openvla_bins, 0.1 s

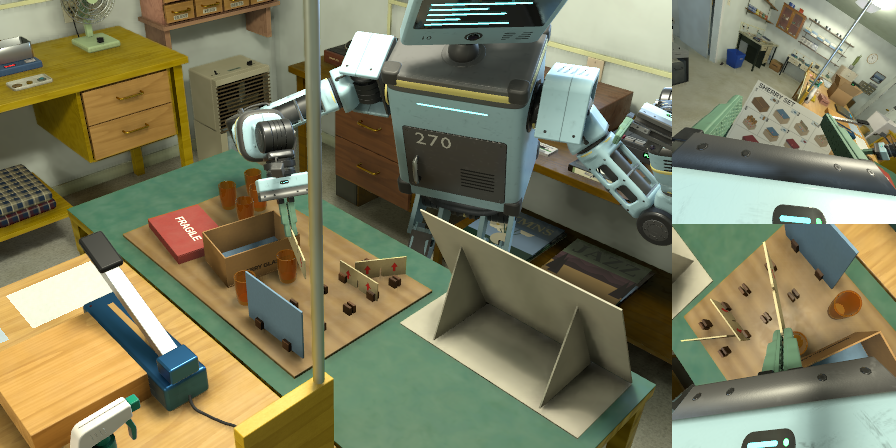R -98 15 1522, 16 99 5, -96 17 -22, 2. L 582 -135 1306, -58 53 -62, -80 -49 34, 110. Base. Camera 966, 0 -85 -53

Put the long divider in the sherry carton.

125 124 131 129 140 135 0 128 128 128 128 128 128 255 128 128 128
